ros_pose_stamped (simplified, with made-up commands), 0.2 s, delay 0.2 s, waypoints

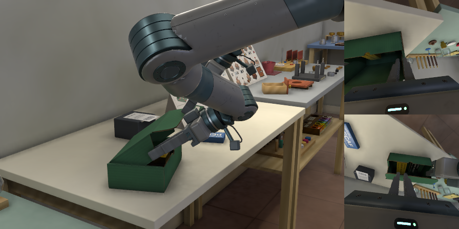R 547 28 969, 54 9 -84, -17 99 0, 14. L 577 185 888, 82 15 -56, -18 98 0, 14. Base. Camera 130 1098 1278, 38 -88 -27, -92 -39 -2
right_pose: {position: {x: 0.5470, y: 0.0275, z: 0.9690}, orientation: {x: -0.082, y: 0.955, z: 0.024, w: 0.283}}
right_gripper: {position: 0.0137}
left_pose: {position: {x: 0.5767, y: 0.1852, z: 0.8875}, orientation: {x: -0.077, y: 0.879, z: 0.043, w: 0.469}}
left_gripper: {position: 0.0137}
base: {forward: 0.0000, left: 0.0000, turn_left: 0.000}

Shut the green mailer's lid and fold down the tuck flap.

right_pose: {position: {x: 0.5473, y: 0.0275, z: 0.9679}, orientation: {x: -0.083, y: 0.955, z: 0.024, w: 0.282}}
left_pose: {position: {x: 0.5649, y: 0.1831, z: 0.8958}, orientation: {x: -0.075, y: 0.880, z: 0.041, w: 0.468}}
base: {forward: 0.0003, left: 0.0006, turn_left: 0.000}
